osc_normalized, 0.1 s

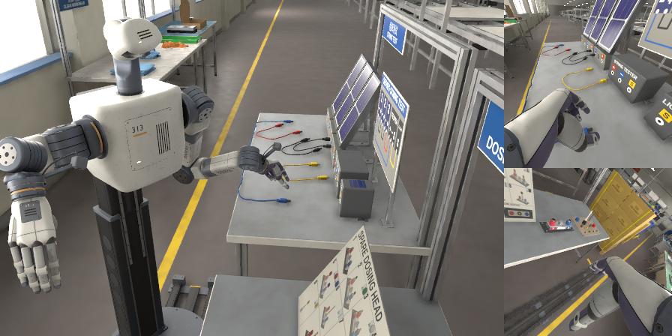R 365 -425 323, 0 1 -100, 91 -42 -1, 96, tips 15 -12 123, 21 106 124, 4 106 125, -13 107 122, -28 104 102. L 273 479 103, 50 36 -79, 58 -82 0, 26, tips 15 -19 124, 15 -75 126, 6 -43 74, -10 -40 66, -21 -39 59. Base. Camera 1083 -648 863, -59 67 -45, 75 66 0

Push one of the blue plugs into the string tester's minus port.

[0.000, 0.000, 0.000, 0.000, 0.000, 0.000, -1.00, 0.000, 0.000, 0.000, 0.000, 0.000, 0.000, 0.000, 0.000, 0.000, 0.000, 0.000, 0.000, 0.000, 0.000, 0.000, 0.000, 0.000, 0.000, 0.000, 0.000, 0.000, 0.45, 0.000, 0.000, 0.000, 0.000, 0.000, 0.000, 0.000, 0.000, 0.000, 0.000, 0.000, 0.000, 0.000, 0.000, 0.000, -0.003, 0.003, -0.001]
